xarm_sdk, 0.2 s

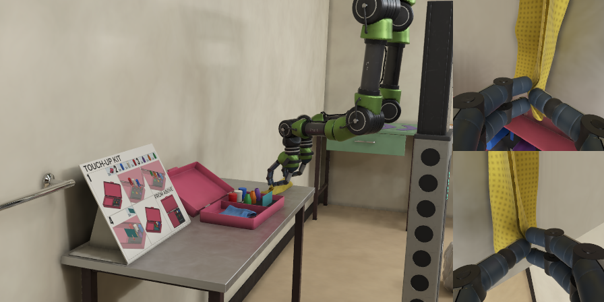R 474 -107 917, 54 0 -84, 84 0 54, 0, tips 0 -7 145, 12 6 146, -12 4 146. L 473 81 918, 56 0 -83, -83 0 -56, 0, tips 0 9 144, 12 -5 146, -12 -5 146. Base. Camera -263 2126 1418, 41 -89 -17, -91 -42 2
right.set_servo_cartesian([473.6, -106.6, 917.3, 147.0, -0.2, 90.1])
right.set_gripper_position(0)
right.move_thumb(0.0, -6.6, 144.7)
right.move_index(11.5, 5.8, 146.4)
right.move_middle(-11.5, 3.9, 145.9)
left.set_servo_cartesian([473.3, 80.5, 917.8, -145.7, 0.1, -90.1])
left.set_gripper_position(0)
left.move_thumb(0.0, 8.6, 143.6)
left.move_index(11.5, -5.3, 146.1)
left.move_middle(-11.5, -4.5, 145.7)
base.move(0.0, 0.0, 0.0)

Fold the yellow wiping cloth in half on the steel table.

right.set_servo_cartesian([432.5, -108.0, 888.5, 146.0, 0.1, 90.1])
right.move_thumb(0.0, 19.0, 129.1)
right.move_index(11.5, -15.1, 135.9)
right.move_middle(-11.5, -15.0, 135.7)
left.set_servo_cartesian([431.8, 81.8, 889.2, -144.6, 0.2, -90.1])
left.move_thumb(0.0, -14.2, 130.8)
left.move_index(11.5, 14.7, 135.5)
left.move_middle(-11.5, 13.8, 136.3)
base.move(0.0, -0.1, 0.0)
